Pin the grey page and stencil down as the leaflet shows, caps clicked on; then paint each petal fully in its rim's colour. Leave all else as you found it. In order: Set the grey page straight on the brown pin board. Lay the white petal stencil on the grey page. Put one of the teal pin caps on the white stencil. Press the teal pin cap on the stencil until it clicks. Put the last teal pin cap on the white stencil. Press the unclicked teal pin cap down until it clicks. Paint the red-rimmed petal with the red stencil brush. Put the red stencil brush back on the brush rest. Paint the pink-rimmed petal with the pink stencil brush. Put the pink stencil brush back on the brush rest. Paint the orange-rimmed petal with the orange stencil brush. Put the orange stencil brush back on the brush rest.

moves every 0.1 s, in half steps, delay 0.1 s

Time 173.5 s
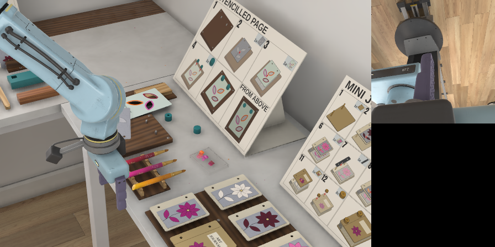C535 R462692471500600500550500413072e395595480

hold
R496506527500502500500
R492514565500504500500
R489520593500504500500
R487522600500506500500
R487520600500506500500
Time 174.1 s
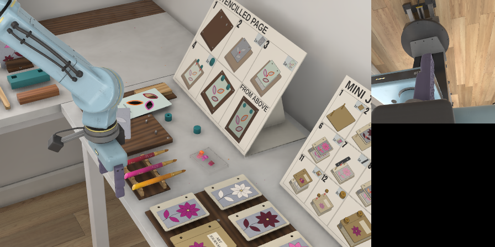C535 R461696486500600500548500412072e395595483

R486520598501506502500
R487520597501506502500
R487522597500506500500
R487522597500506500500
R489520598502506499500
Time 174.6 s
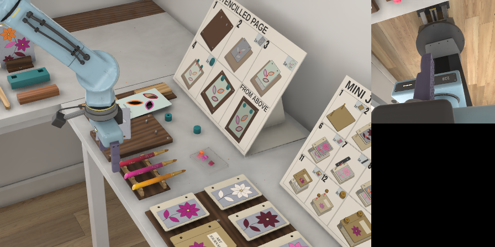C535 R457701512500600500542500409072e397597493

R487520597503506500500
R486520595501506502500
R489520596500504500500
R487520597500504500500
R487520597500506500500
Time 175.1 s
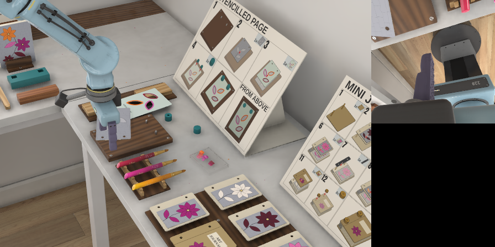C535 R454707539500600500538500407072e400602506

R487522597500506500500
R487522597503506500500
R489520596503506500500
R489520596500506500500
R487522597500506500500
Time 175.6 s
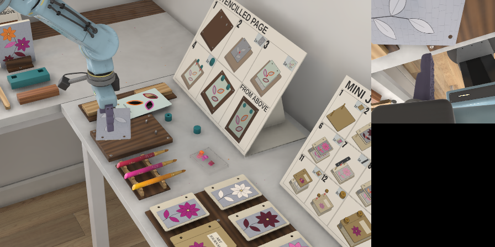C535 R451712565500600501532501405072e402610522

R491516570
R496506532
hold
hold
R503504500
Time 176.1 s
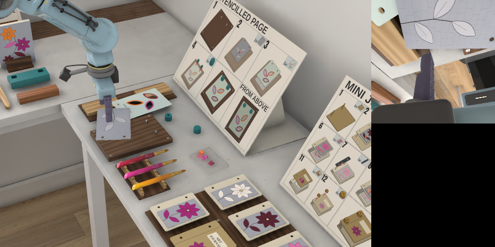C535 R449715577500600501530501405072e402616531

R511522504
R519542510501500502500
R519546510
R515540508
R507532505502500499500
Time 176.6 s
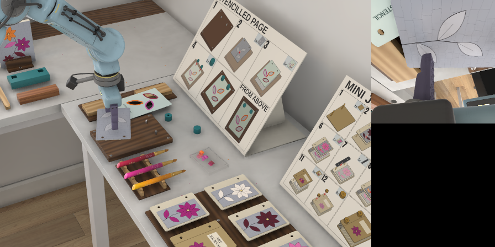C535 R453723579499600501530502405072e407620534

R501526502
R500516500
R499518498501498502500
R492518494500486503500
R485518489498470501500
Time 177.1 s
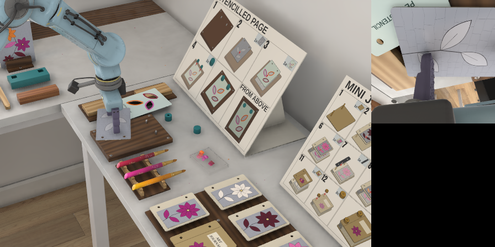C535 R453725580500600502531502405072e408622535

R480522486494464500500
R479524484490464498500
R479524481493464498500
R476522478497464503500
R478522477498462504500
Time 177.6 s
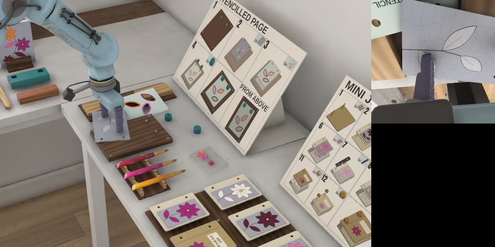C535 R450726577503600499559498419072e407620534

R480516480500462503500
R481516477500462503500
R481516477501462504500
R483516477498462504500
R484516477498462504500
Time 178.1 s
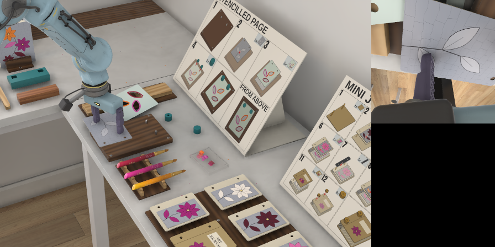C535 R446726572501600501583499444072e409617528

R483516477500462503500
R485516476500462503500
R486516478500462503500
R488516476500462503500
R489516475498462504500
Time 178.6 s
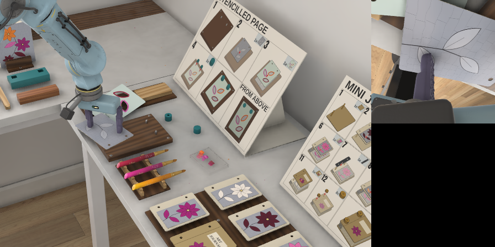C535 R442726567501600500597499474072e409615523

R491516476498460504500
R491516476500460503500
R491516476500460503500
R492516475498462504500
R493512477498466504500
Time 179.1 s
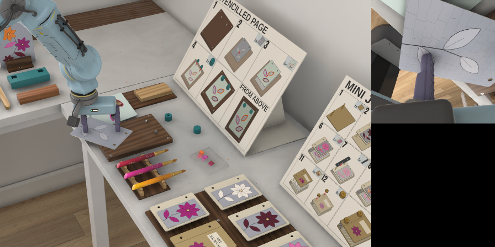C535 R440726562501600501600499509072e411613518

R496498483498478504500
R498482488
R500468497
R500464500
R500478500
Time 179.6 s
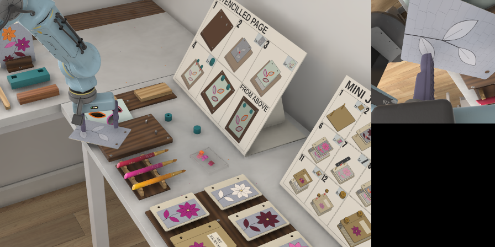C535 R439722559500600500598500522072e411611513

R500492500
hold
hold
R498488501497510487500
R498478504492518475500
R495472507490522469500
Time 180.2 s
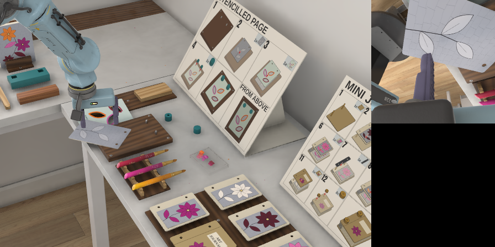C535 R440719559503600499598498519072e407608513

R498474504490524469500
R495474504490522469500
R495480504490522472468
R498484504490522472500
R498486504491522471460
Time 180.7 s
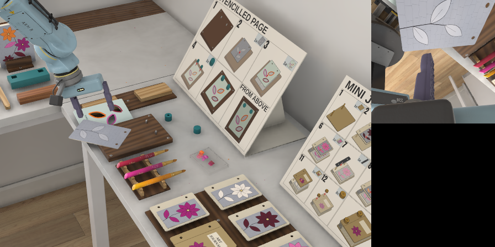C535 R438712560528595487596471500070e391604521

R495488504490522469462
R495492504488522471500
R495496504490522472500
R495498504491522471500
R495502504491522471500
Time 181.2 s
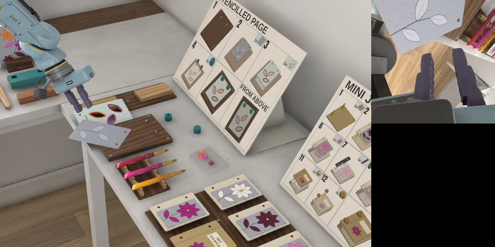C535 R438709561548582470583446485022e381607531

R495506504490522469500
R494510502488522471500
R493512504490522472500
R494514502491524471500
R493518501491524471500
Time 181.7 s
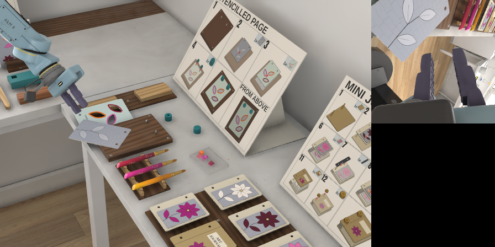C535 R436710562561564453560424475022e373616545

R491520502490522472500
R493522504488522471500
R493526504490522472500
R491528502491520474500
R496518501494512484500
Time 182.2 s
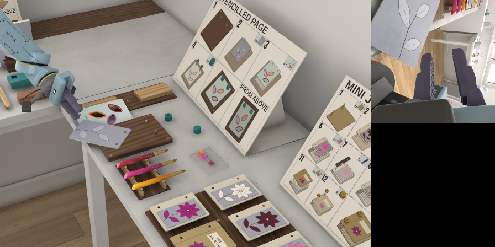C535 R434716563563542434532409473022e367631559

R498506501498506494500
R500500500
R500502500500500500500
hold
R496504498
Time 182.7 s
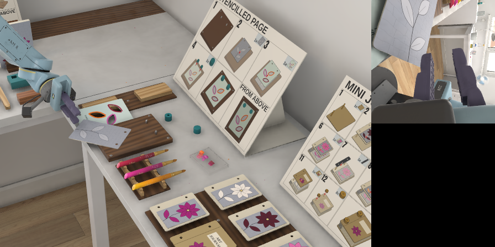C535 R433718563562535430523406473022e366637563

R479520497
R462538495
R471544496
R489536493
R505522488500502503500
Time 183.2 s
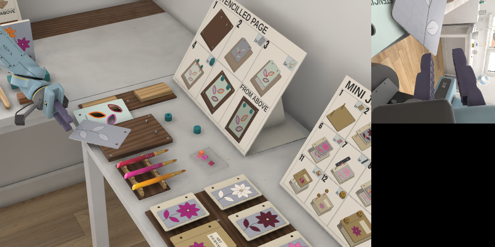C535 R428724563562535430523406474022e363640565

R511508485
R516502484
R514500486
R509500489
hold
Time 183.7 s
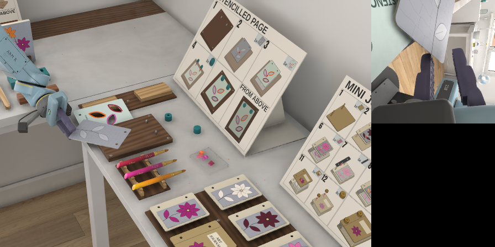C535 R430728559561536429524407474022e366641566

hold
R500500500500500500478
hold
hold
hold
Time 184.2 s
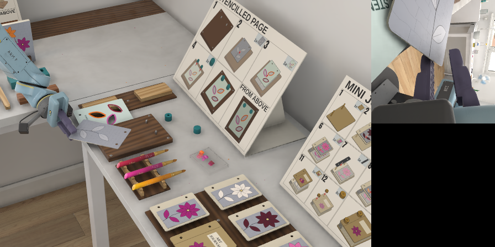C535 R431728558561536429524407473013e366641566

hold
hold
hold
hold
R501470502491498492500
R503440500481498484500
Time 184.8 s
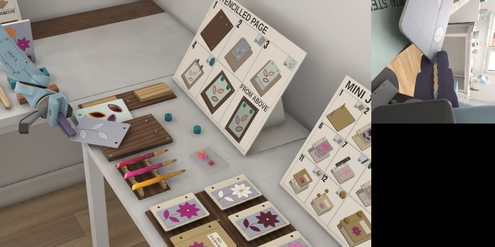C535 R431727558561535429523406474005e366641566

R510440497483490486500
R522458492488482489500
R532474486492474491500
R538486483493468495500
R541492481496466498500
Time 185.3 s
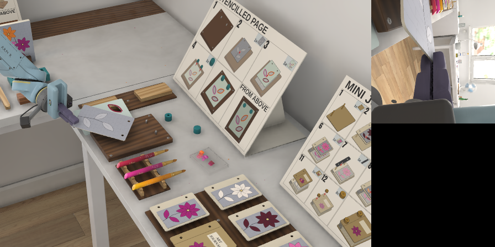C535 R435715557572519434514402488001e360639565

R540494482496466498500
R538494483497466497500
R538496483497466497500
R540496482496466498500
R540496482496466498500
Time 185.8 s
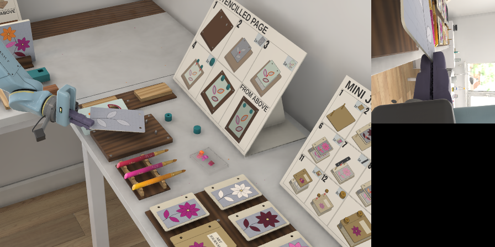C535 R446713552590515459514401496001e359636563

R538498483496466498500e505510506
R537500485496466498500e513516510
R536512483496468498500e529526515
R533524483499470498500e540536519
R522522492500480500500e527528514
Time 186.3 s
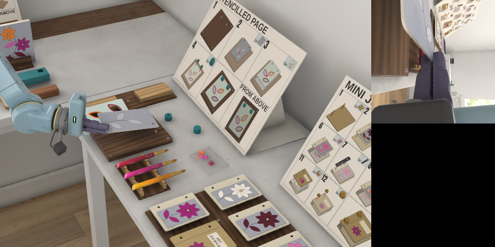C535 R457714547599512488513401505001e363640565

hold
R500500500500498500500
hold
hold
hold
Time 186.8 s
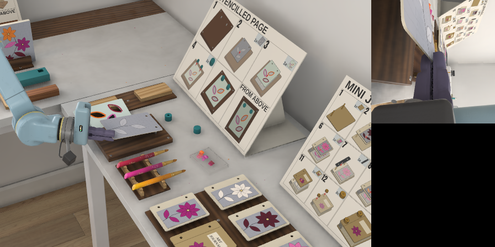C535 R459716546599512497512401506001e366644567

R497510500500504494500
R494518500501506492500
R494518500
R496514498
R500514500
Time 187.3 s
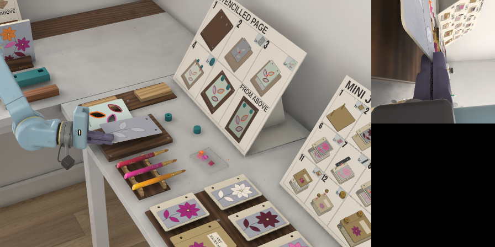C535 R458719545600508494508401506001e365649570

R500518500
hold
R500504500
hold
hold
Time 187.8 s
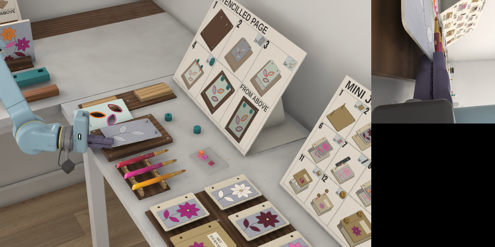C535 R458722545600508494508401506001e366651571

R500500500500500500510
R500500500500500500508
hold
hold
hold
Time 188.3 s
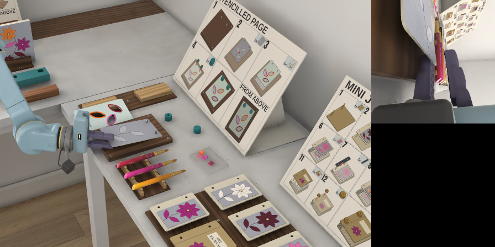C535 R458722545600508494508401506014e366652571

hold
R487500500500500500504
R476498502500500500506
R469490503
R469482503500502500500
R467476510501506502500
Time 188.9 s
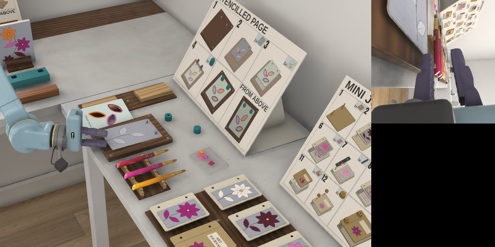C535 R453721546599508494508401506020e363650570

R464474520503514503500
R463478531507522505500
R464486541509528508500
R465492545508532509500
R465494545508532509500
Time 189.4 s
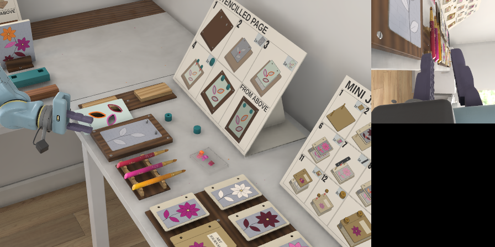C535 R444715553596514477514401498020e354639564

R463494547509532508500
R464492544509532508500
R464492544509534511500
R462492542509534511500
R461494543508532509500
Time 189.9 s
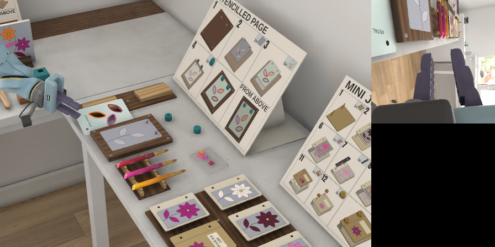C535 R434714566584525451520403484020e354634562

R461494546508532509500
R462492545509532508500
R465492542509530508500
R478496526505518506500
R494500508
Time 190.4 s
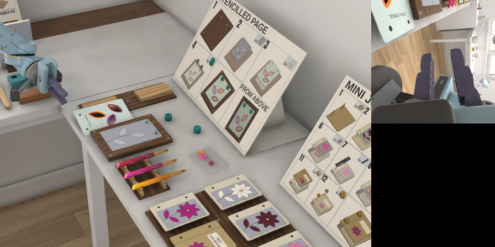C535 R423712578565536433521407471020e356637564

hold
hold
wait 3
R503498500
hold
hold
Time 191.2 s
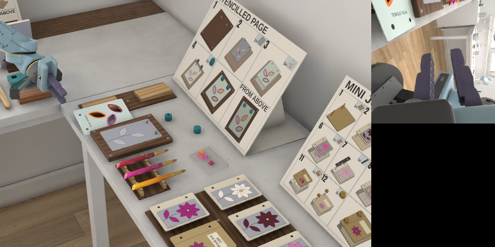C535 R423712578564536432521407471020e356638564

hold
R507524518500502500500
R514546535502502499500
R517556538502502499500
R511548525503502500500
R509538511
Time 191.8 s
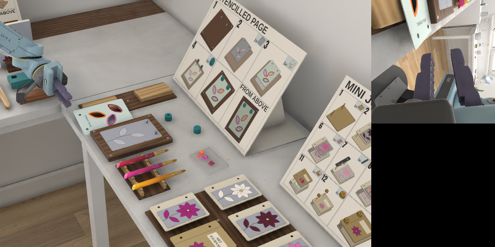C535 R426719584563536432520407470020e359646569

R509526498
R509514489
R512506487
R514500486
R514500486
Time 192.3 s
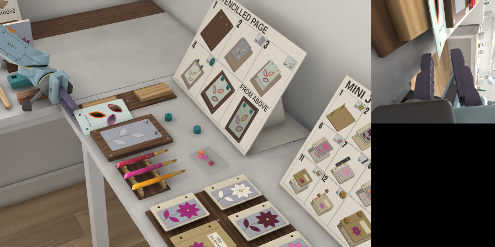C535 R428726583563537431520407469020e362651571

R508500491
hold
hold
R500500500500500500480
hold
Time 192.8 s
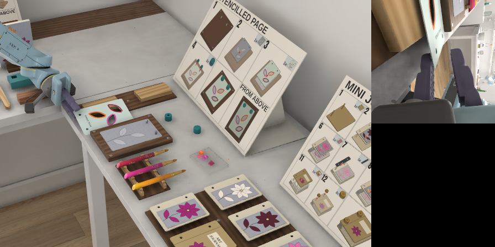C535 R430725581563537431520407469020e363650570

hold
hold
hold
hold
R498502501
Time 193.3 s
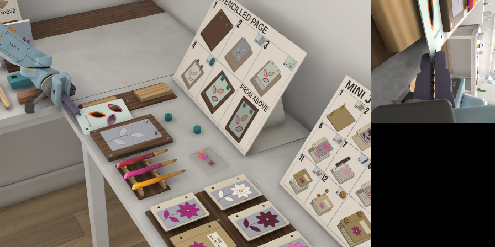C535 R430725581563536431520407469002e362650570

hold
hold
R498472501
R501442502501498504500
R505434503502494512500
R513442502499490517500
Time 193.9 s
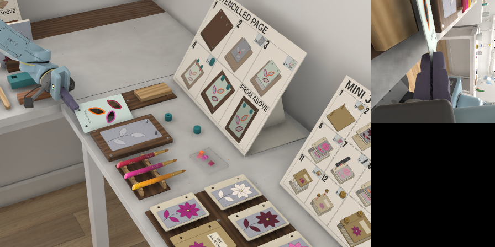C535 R430719581563537432521407469000e362645568

R517450504498486523500
R518458506499482527500
R519460507500480531500
R521460506500480531500
R521462506502478530500
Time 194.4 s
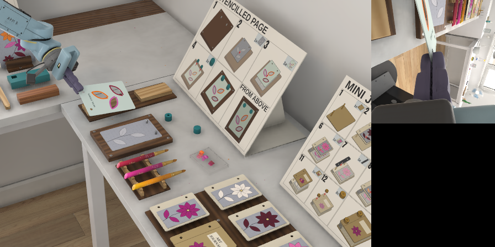C535 R435706583562551440545415475000e367631559

R519462507503476529500
R519466507505476527500
R522470508505476525500
R522474508507474523500
R521480509509472524500
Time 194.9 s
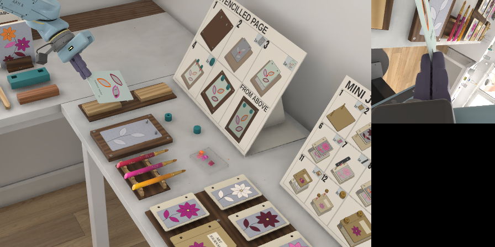C535 R440697584558568455571431486000e374619548

R522486508510472521500
R525490508510470521500
R523496509511470519500
R523498509513470515500
R523504509515468511500
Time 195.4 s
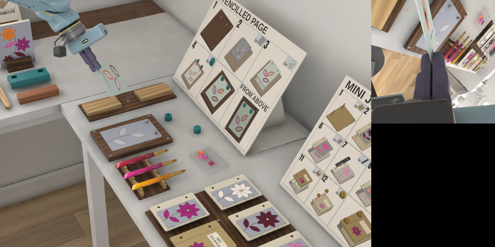C535 R446693587552582476585447502000e382612538

R525510511516468510500
R526514512516468507500
R527514511517468504500
R526514509517468499500
R529516510519470495500
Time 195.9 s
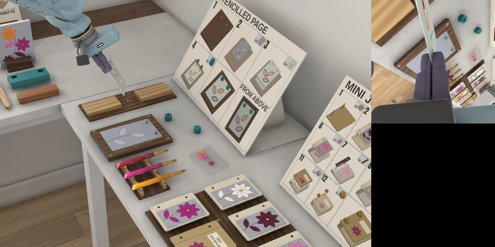C535 R453696589548588503585452521000e390609530

R527516511519470492500
R530516511519470489500
R530514511520472486500
R529516510520474483500
R526516509520476483500
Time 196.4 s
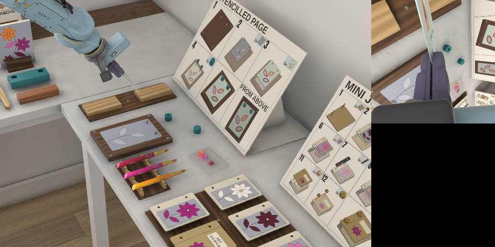C535 R462700592551580532573440534000e394609527

R525516511517478483500e467524554
R526512509517478480500
R529512510518478475500
R529512510517480473500
R529510510517480473500
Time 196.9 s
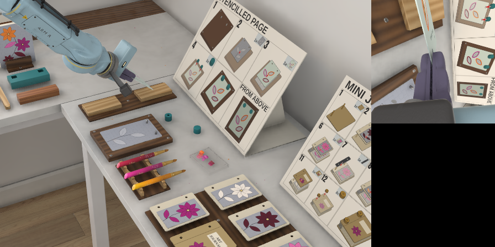C535 R469704594554563555552423537000e387616541

R529510510518480475500
R529512510518478475500
R526512509519476476500
R526512507517474480500
R525512508516470484500
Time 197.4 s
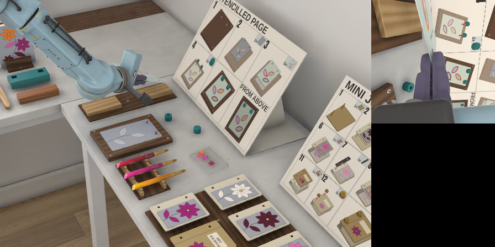C535 R476707597554540574525408531000e393627549

R523512509515468487500
R521512509514466491500
R519512507510464494500
R521512506509464495500
R519514505507464496500
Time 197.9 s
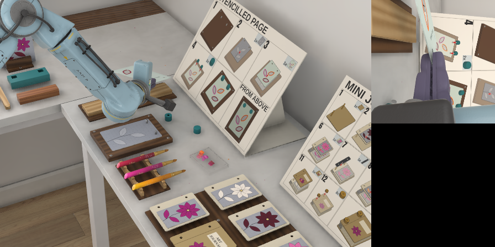C535 R482710599533525591506403524000e411637546

R518514506504464499500e557544484
R517512504503464500500e552546485
R518514503498462501500
R520514502497462503500
R518514503494464502500
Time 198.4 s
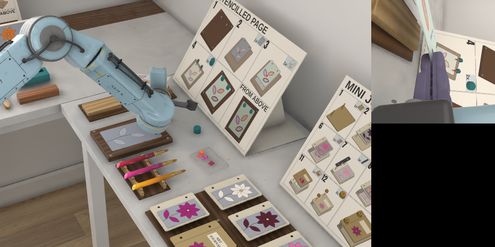C535 R487714601500522598497403522000e427649541

R517514501494466502500
R511510501497476503500
R507506499498490501500
hold
hold
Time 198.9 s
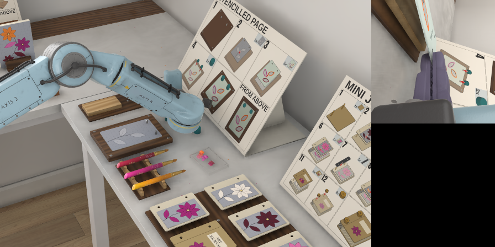C535 R491717601475526593493403525000e437661536

hold
R500508500
R500516500
R500514500
R500506500500500500512
